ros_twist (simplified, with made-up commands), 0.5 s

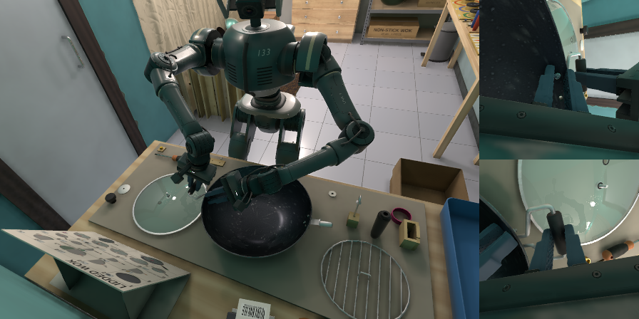R 530 -48 110, 1 -32 -95, 0 -95 32, 17. L 548 20 97, 26 -87 -41, -34 -48 81, 15. Base. Camera 951 367 748, -63 -35 -69, -39 91 -10

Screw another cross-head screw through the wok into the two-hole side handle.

right_twist: {linear: {x: 0.000, y: 0.000, z: 0.000}, angular: {x: 0.00, y: 0.00, z: 0.00}}
right_gripper: {position: 0.000}
left_twist: {linear: {x: 0.000, y: 0.006, z: -0.007}, angular: {x: -0.21, y: 1.74, z: 0.97}}
left_gripper: {position: 0.015}
cmd_vel: {linear: {x: 0.000, y: 0.000}, angular: {z: 0.000}}
